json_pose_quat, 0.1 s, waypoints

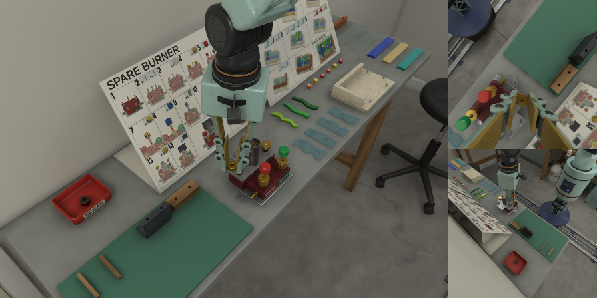R 777 -144 107, 0 1 -100, 86 51 1, 23. Camera 408 293 753, 46 -51 -73, -74 -67 0
{"arm": {"position": [0.777, -0.144, 0.107], "rotation": [0.002, -0.494, -0.869, -0.006], "gripper": 0.023}}

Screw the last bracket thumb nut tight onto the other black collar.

{"arm": {"position": [0.773, -0.166, 0.104], "rotation": [0.000, -0.429, -0.903, 0.000], "gripper": 0.000}}
